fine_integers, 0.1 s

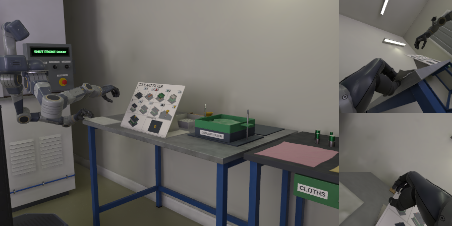R 509 -261 1038, 69 18 -71, 68 18 71, 25, tips 15 26 124, 21 67 125, 4 67 125, -13 67 122, -27 69 109. L 544 95 867, 41 -87 -29, -12 26 -96, 0, tips 16 -38 123, 22 -51 126, 3 -49 126, -13 -47 122, -27 -49 110. Base. Camera -513 -1880 1270, 67 72 -17, 73 -68 -1
50902,-26110,103802,15417,20108,8322,2530,1538,2646,12425,2086,6680,12530,406,6673,12494,-1279,6749,12160,-2720,6926,10896,54430,9502,86705,-5068,22726,-16934,0,1621,-3783,12251,2180,-5105,12591,343,-4851,12572,-1260,-4662,12205,-2746,-4898,10951,0,0,0

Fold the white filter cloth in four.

50928,-26094,103793,15416,20111,8317,2541,1525,2621,12426,2136,6727,12499,404,6658,12488,-1300,6702,12172,-2724,6929,10893,54419,9322,86935,-5087,22784,-16895,0,2117,-7559,10044,1730,-2275,11048,574,-3411,11744,-1260,-4655,12205,-2735,-4895,10951,-9,13,0
